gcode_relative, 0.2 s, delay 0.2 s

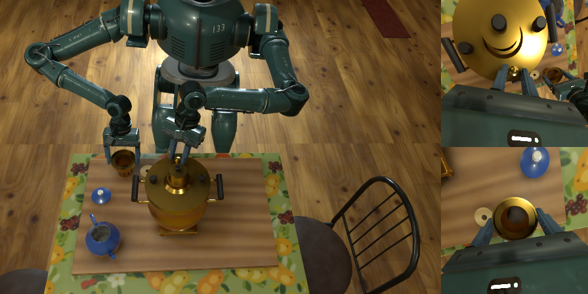R 393 -226 76, 31 2 -95, 7 -100 1, 86. L 499 -29 265, 27 -15 -95, -40 -91 3, 28. Base. Camera 1142 31 1152, -61 5 -79, -3 100 9

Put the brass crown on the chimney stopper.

T1 G91 G1 X0.0 Y0.0 Z9.1 A0.0 B0.0 C0.0 S75.7
T2 G91 G1 X-5.5 Y2.4 Z15.9 A0.0 B0.0 C0.0 S37.9
